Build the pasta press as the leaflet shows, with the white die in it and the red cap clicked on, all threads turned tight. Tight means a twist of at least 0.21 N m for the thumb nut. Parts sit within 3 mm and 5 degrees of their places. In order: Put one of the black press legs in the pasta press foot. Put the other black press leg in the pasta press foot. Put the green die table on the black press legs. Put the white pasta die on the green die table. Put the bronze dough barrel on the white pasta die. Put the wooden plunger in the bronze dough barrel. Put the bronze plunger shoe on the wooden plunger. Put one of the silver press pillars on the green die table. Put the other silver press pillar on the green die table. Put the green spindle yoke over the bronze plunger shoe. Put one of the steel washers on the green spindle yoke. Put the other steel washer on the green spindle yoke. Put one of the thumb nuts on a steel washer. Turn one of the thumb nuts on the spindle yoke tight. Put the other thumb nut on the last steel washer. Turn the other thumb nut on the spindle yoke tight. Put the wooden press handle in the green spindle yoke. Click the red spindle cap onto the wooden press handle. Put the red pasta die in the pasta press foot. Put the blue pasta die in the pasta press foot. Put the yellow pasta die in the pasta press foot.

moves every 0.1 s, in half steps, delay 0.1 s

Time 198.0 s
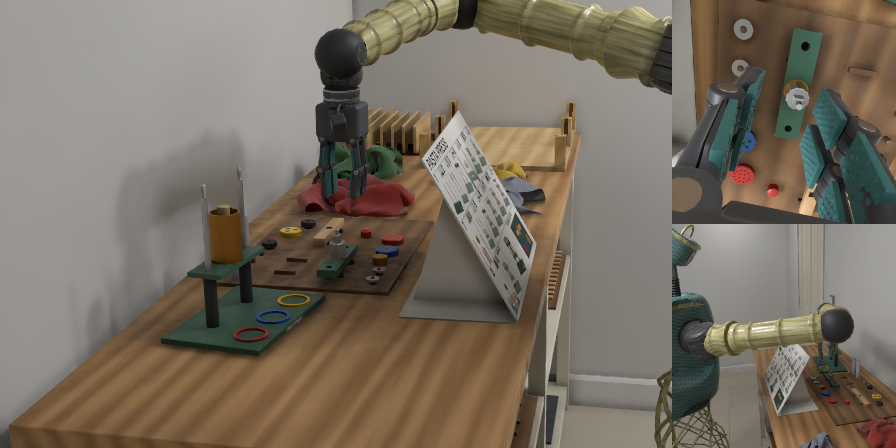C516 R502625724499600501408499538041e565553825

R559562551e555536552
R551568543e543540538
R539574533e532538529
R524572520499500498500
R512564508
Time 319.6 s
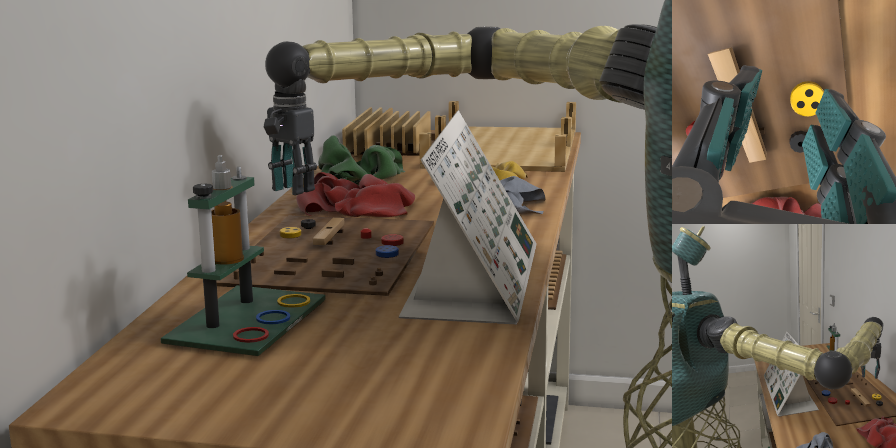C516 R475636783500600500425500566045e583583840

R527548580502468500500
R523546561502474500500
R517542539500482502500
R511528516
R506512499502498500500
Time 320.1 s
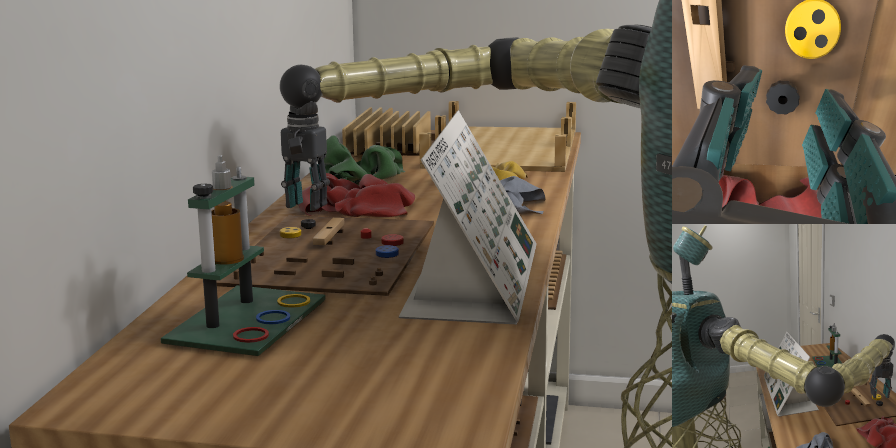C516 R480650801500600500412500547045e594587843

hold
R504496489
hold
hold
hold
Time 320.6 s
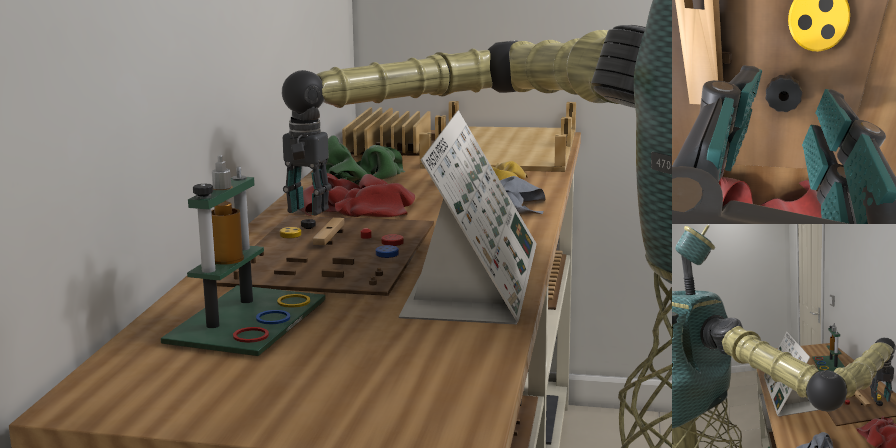C516 R481650801500600500411500546045e594587843

R501500494
R501502494
R501502492
hold
hold
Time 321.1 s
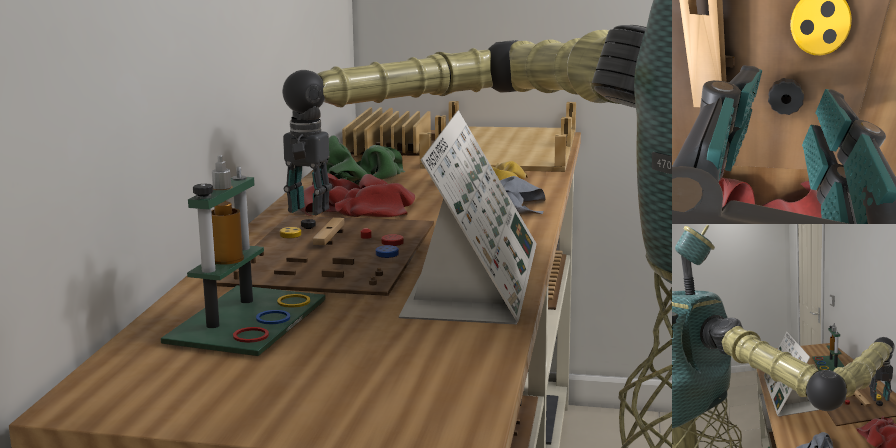C516 R481650800500600501411500546045e593587843

hold
R498516500
R498530502
R498534502
R500528500
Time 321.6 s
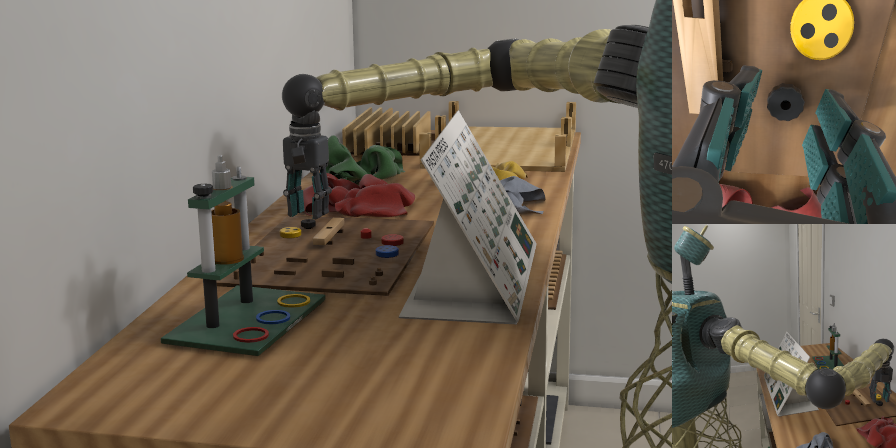C516 R480654800500600501411500546045e592586843

R500520500
R500514500
hold
hold
R502500498500500500473
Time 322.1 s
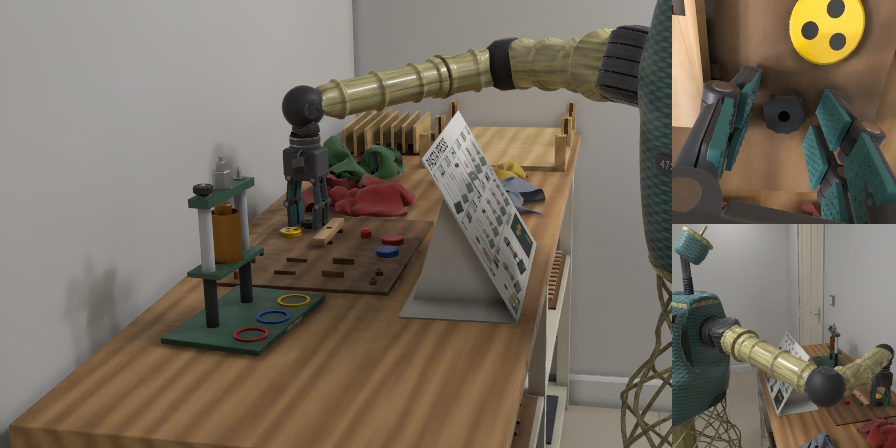C516 R480658800500600501411500546045e592586843

hold
hold
hold
hold
hold
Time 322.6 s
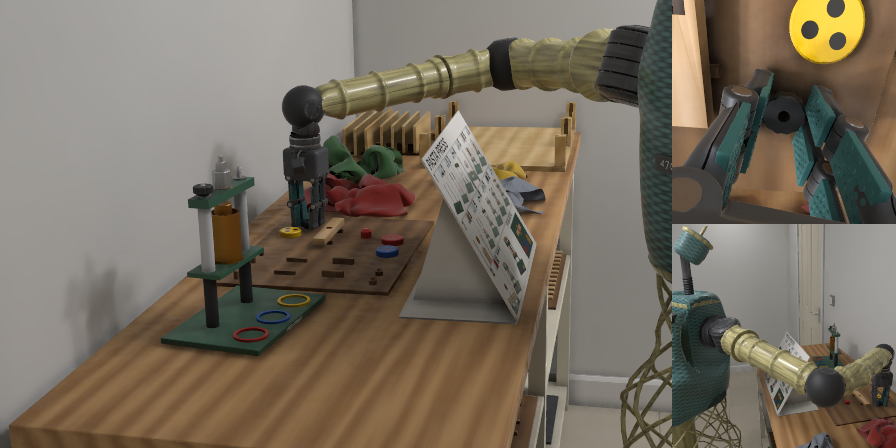C516 R480658801500600501411500546028e592586843

hold
hold
R502500500
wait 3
R502484498
R501464496500498500500
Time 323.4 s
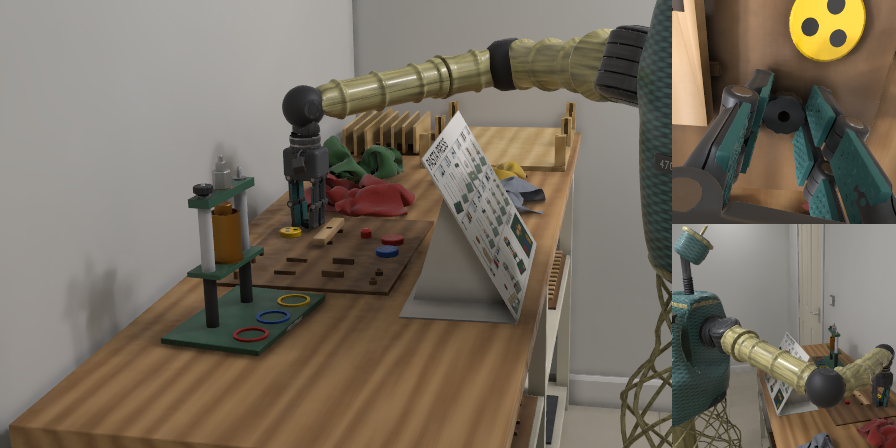C516 R480658801500600501411500546028e593586843

R497442482500494500500
R493428463500488500500
R486430435500480500500
R480440414500474498500
R478446404502470498500
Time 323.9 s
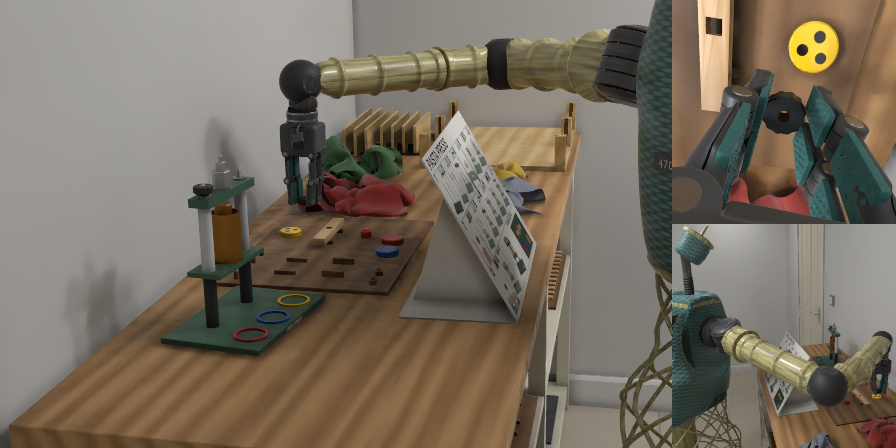C516 R478641792500600500407499536028e586584841

R478446404500468500500
R481448406500470500500
R481448406500470500500
R477448409500470498500
R477448409498470498500
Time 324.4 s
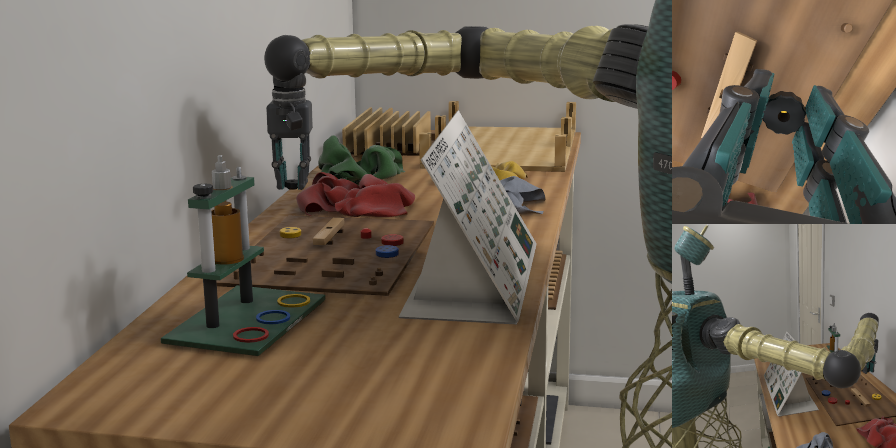C516 R473627766500600501400500507028e568575833

R477450411498470500500
R478450413500470500500
R478450413500470500500
R476450413498470500500
R476452415498470498500
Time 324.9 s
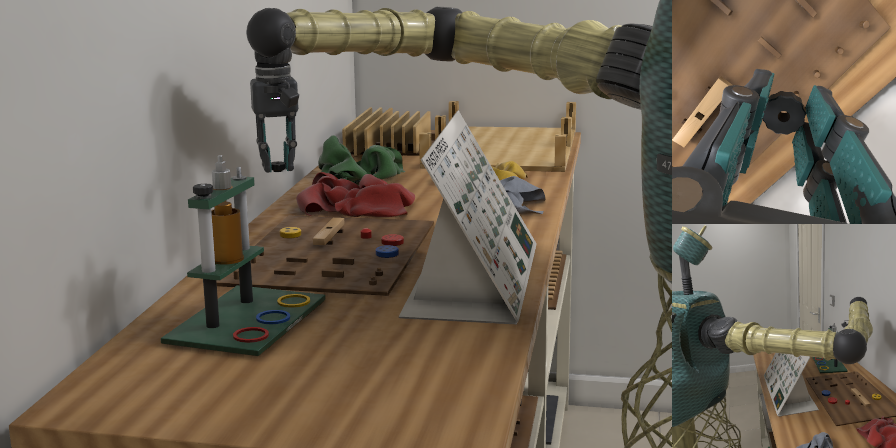C516 R468612741500600501402500479028e551564822

R476452415498470498500
R476456415500470500500e446468451
R474460415500468500500e445470447
R473466411498468500500e444468441
R475470407498468500500e446466437
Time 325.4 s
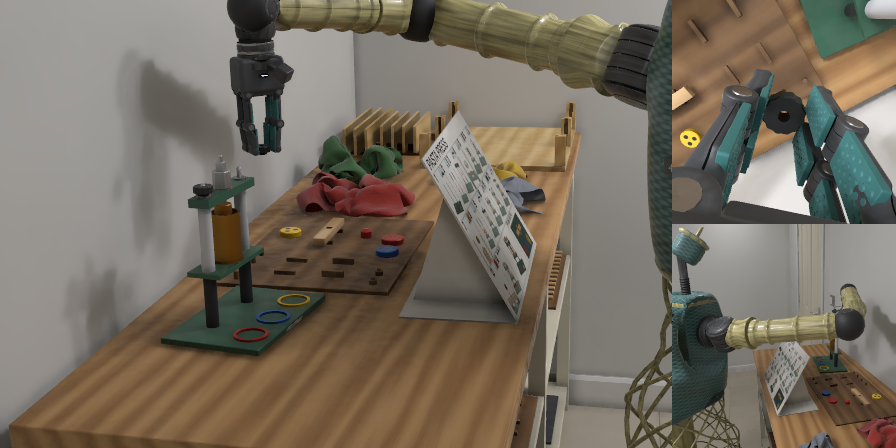C516 R462599716501600501413502451028e535554806

R477470398500466502500e444464429
R481478396500466502500e446470427
R484494413500472500500e458480441
R486506437498480500500e470492457
R493512471498490500500
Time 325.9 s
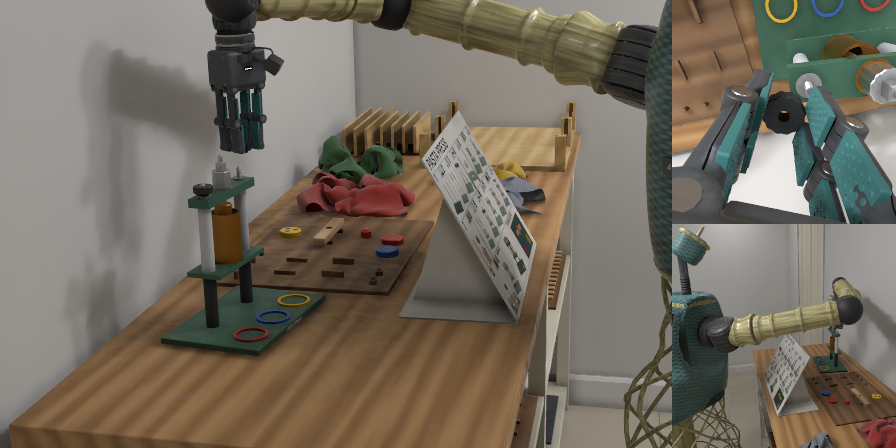C516 R456594691501600502430502428028e523547788

R497512496
R502506502
hold
hold
hold
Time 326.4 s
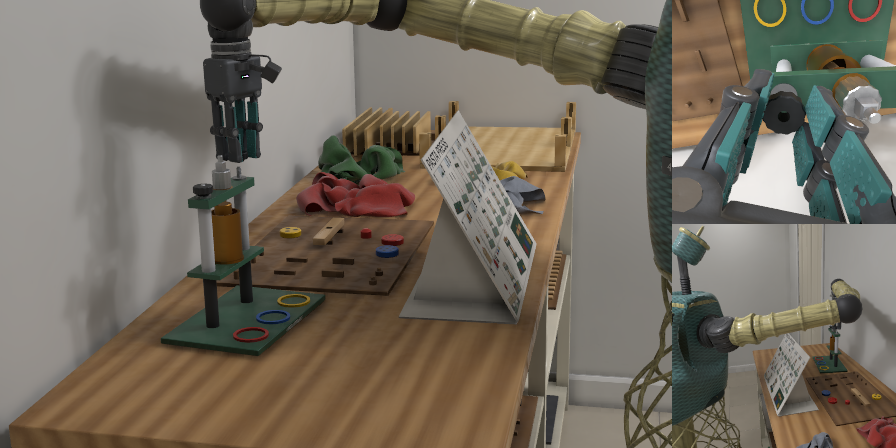C516 R456596689501600501432501426028e522547788

hold
hold
R500498500
R500498502
hold
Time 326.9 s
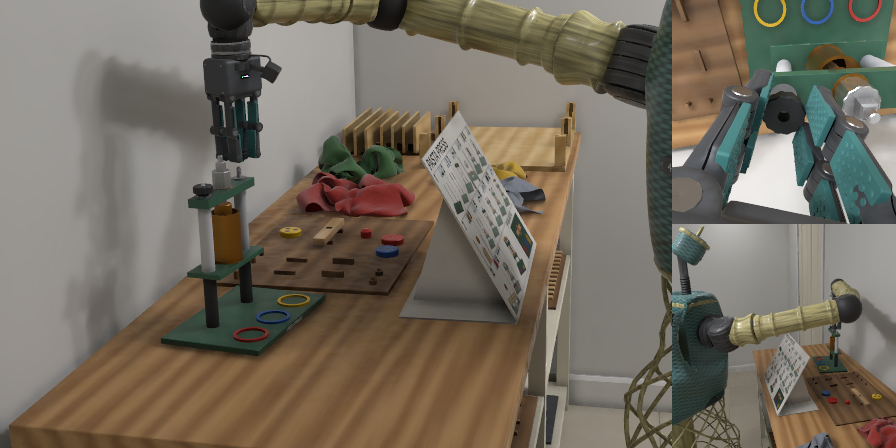C516 R456596689501600501432501426028e522548788

hold
hold
R502498498
R502500498
R502504498
R500508498
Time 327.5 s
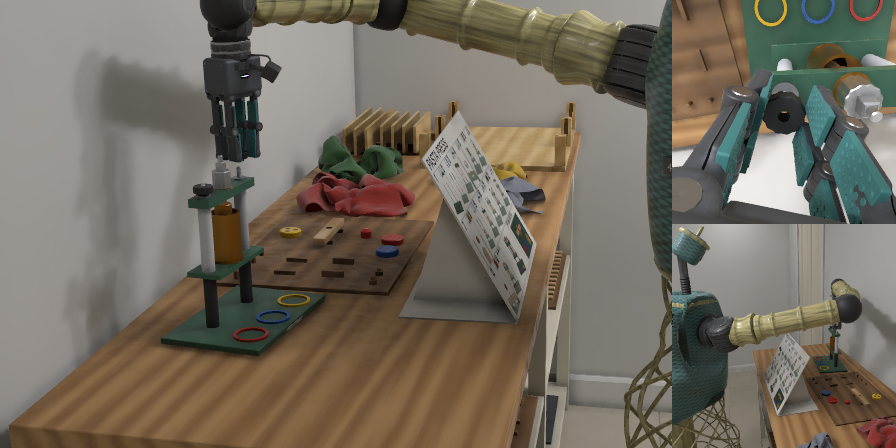C516 R456597689501600501432501426028e522548788

R500508498
R500508498500508502500
R502506500500518502500
R502504500500524500500
R502504498498530500500
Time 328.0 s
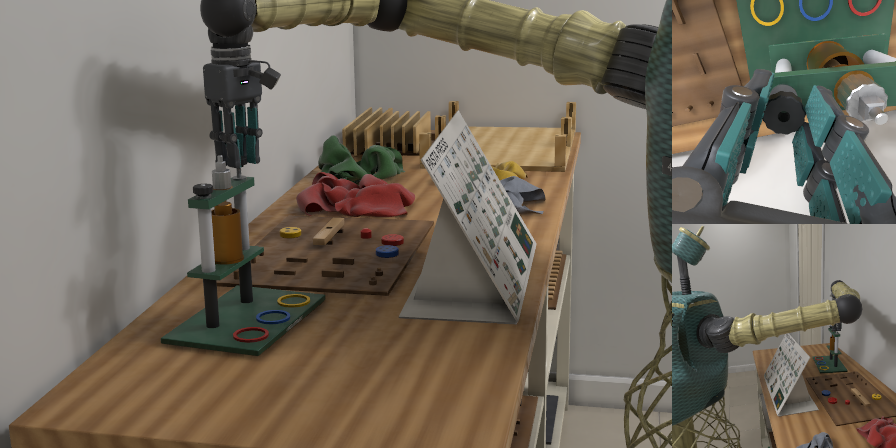C516 R456599689500600501426501433028e523548788

R502506498500534500500e500506502
R502506500500534500500
R500506498500532500500
R500506498500532500500
R502506498500534500500
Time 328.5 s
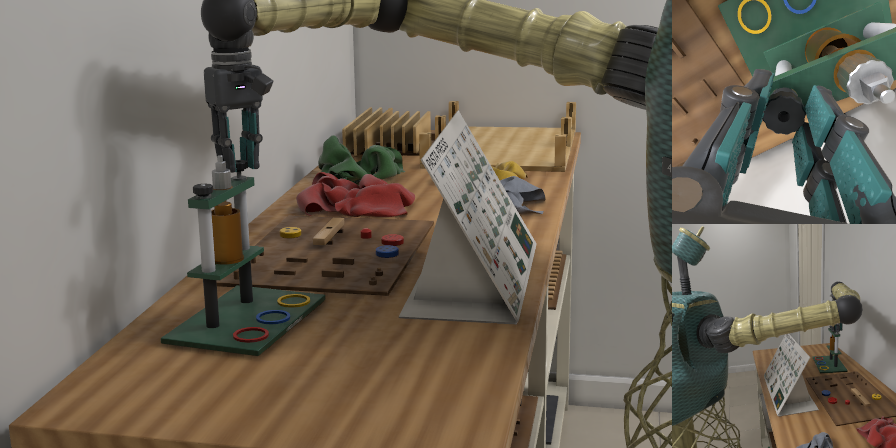C516 R455601689501600500409501458028e523548788

R502508498500534500500
R502506500500530500500e500504502
R500504498500526500500
R500504498500518500500
hold
